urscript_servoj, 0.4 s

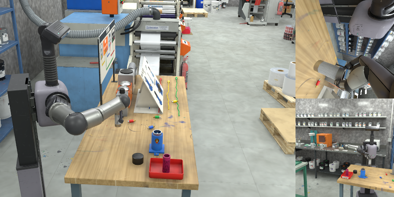R joints 144 77 42 126 -27 -58 -129, 368 -94 186, 46 56 -69, -77 64 0, 17, tips 13 19 104, 12 60 105, 5 38 53, -9 36 47. Torso joints 773. Base. Camera 82 -1622 945, 26 88 -40, 96 -27 2
servoj([2.5189, 1.3442, 0.7296, 2.1916, -0.4692, -1.0204, -2.2578])
rq_move(200)
set_thumb([0.013, 0.019, 0.104])
set_index([0.012, 0.060, 0.105])
set_middle([0.005, 0.038, 0.053])
set_ring([-0.009, 0.036, 0.047])
set_torso([0.773])
set_base([0.000, 0.000, 0.0000])

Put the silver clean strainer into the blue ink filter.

servoj([2.5777, 1.3543, 0.6986, 2.0415, -0.5698, -0.9127, -2.0528])
rq_move(248)
set_thumb([0.014, 0.040, 0.098])
set_index([0.015, 0.038, 0.098])
set_base([0.000, 0.000, 0.0001])
